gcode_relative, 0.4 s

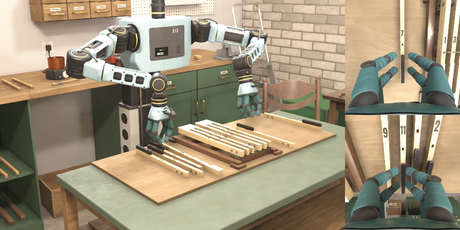R 393 -258 75, 0 0 -100, 1 -100 0, 12, tips 19 -14 131, 19 14 131, -19 14 131, -19 -13 130. L 471 172 106, 33 -6 -94, 0 -100 6, 22, tips 19 19 131, 19 -19 131, -19 -19 132, -19 19 131. Base. Camera 1696 -1213 652, -76 59 -29, 62 78 -2

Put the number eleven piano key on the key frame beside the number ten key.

T1 G91 G1 X-0.4 Y-0.1 Z-16.2 A0.0 B0.0 C0.0 S13.5
T2 G91 G1 X0.0 Y0.0 Z0.0 A0.0 B0.0 C0.0 S22.2
